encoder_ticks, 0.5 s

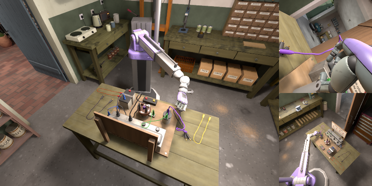R joints -36 82 213 -66 -49 56, 795 368 989, 46 -35 -82, 89 14 44, 12, tips 17 26 104, 18 69 105, 6 37 86, -9 31 79, -18 32 71. Torso joints 706. Base. Camera 1377 167 1762, -69 -10 -72, -12 99 -2
1636,2982,213,1294,1496,2685,12,17,26,104,18,69,105,6,37,86,-9,31,79,-18,32,71,706,0,0,2048

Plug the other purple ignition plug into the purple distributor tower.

1675,2956,249,1367,1701,2461,12,17,26,104,17,69,105,6,37,86,-9,31,78,-18,33,71,706,0,0,2048
